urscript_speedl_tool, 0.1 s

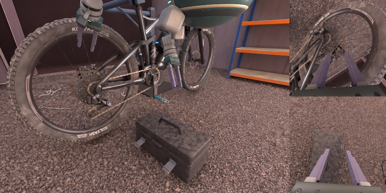R 154 232 644, 16 84 -52, -72 -26 -64, 45. L -246 45 619, -44 76 47, -90 -39 -21, 40. Camera 675, -1 41 91, 100 1 0

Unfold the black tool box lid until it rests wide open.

speedl(in_tool([0.000, 0.000, 0.000, 0.00, 0.00, 0.00]), a=5) # right
rq_move(113) # right
speedl(in_tool([-0.022, 0.017, 0.031, -0.09, -0.17, -0.66]), a=5) # left
rq_move(163) # left
